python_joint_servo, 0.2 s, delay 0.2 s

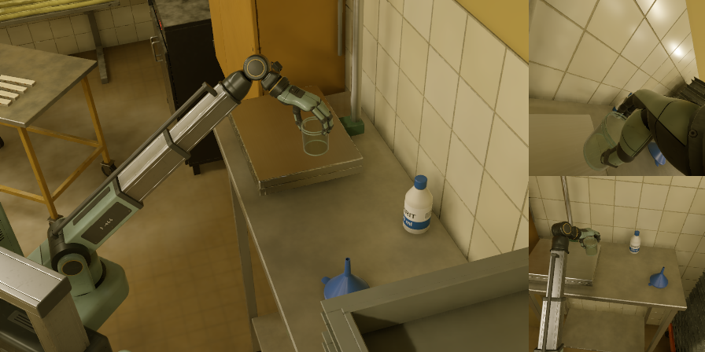R joints 41 126 182 182 -34 -85 36, 542 -566 196, 2 -26 -97, 6 -96 26, 70, tips 16 5 125, 21 89 125, 4 91 125, -13 86 122. Torso joints 677. Camera -800 -1262 1302, 64 42 -65, 50 -86 -7
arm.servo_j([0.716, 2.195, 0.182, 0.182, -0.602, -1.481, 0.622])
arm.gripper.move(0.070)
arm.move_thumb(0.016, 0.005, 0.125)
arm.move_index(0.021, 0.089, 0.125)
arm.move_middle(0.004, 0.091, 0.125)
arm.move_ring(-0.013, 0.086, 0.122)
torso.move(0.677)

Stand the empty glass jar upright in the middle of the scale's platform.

arm.servo_j([0.521, 2.198, 0.184, 0.184, -0.713, -1.580, 0.746])
arm.gripper.move(0.055)
arm.move_thumb(0.015, 0.024, 0.124)
arm.move_index(0.020, 0.081, 0.125)
arm.move_middle(0.004, 0.084, 0.124)
arm.move_ring(-0.012, 0.084, 0.122)
